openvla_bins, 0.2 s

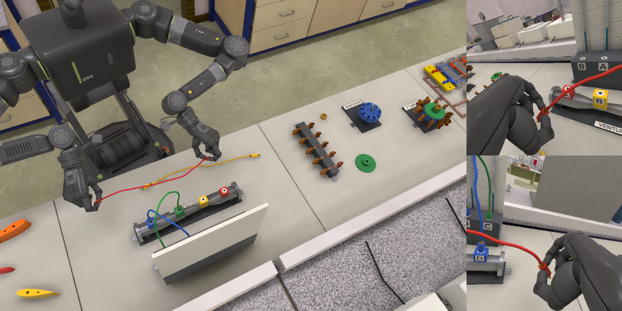R -403 148 1023, 33 68 66, 5 69 -73, 3, tips 19 34 106, 18 58 108, 6 45 62, -10 43 56, -22 42 51. L -83 18 1152, 7 83 56, -93 -15 33, 2, tips 18 -34 106, 18 -58 107, 6 -45 63, -10 -43 56, -22 -42 51. Base. Camera 1120, 7 -51 -86

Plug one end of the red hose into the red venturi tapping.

139 121 128 131 156 125 0 127 128 128 128 128 128 128 128 128 128 128 128 128 128 128 134 127 125 107 111 123 1 128 128 128 128 128 128 128 128 128 128 128 128 128 128 128 128 128 128
